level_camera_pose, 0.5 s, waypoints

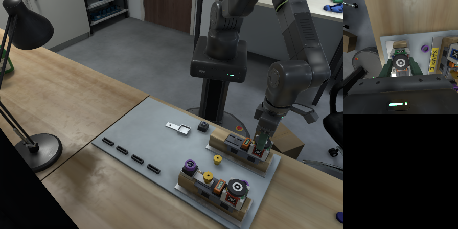R 285 551 513, 0 100 0, -56 0 -83, 46. Base. Camera 1425, 1 66 75, 100 -2 0
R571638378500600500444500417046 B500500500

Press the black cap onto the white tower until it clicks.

R571638378500600500442500418036
